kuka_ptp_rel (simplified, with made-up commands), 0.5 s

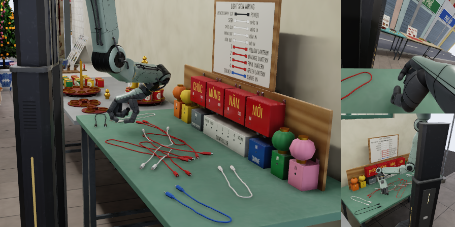R joints -56 4 76 37 -107 -103, 135 288 47, -17 -22 -96, -96 24 12, 9, tips 23 36 128, 24 77 130, 8 52 90, -13 48 80. Torso joints 834. Base. Camera 313 -1598 546, 1 97 -23, 100 -1 2

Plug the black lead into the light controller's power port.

PTP_REL {A1 -17.32, A2 13.81, A3 -17.73, A4 -1.64, A5 6.58, A6 -5.90}
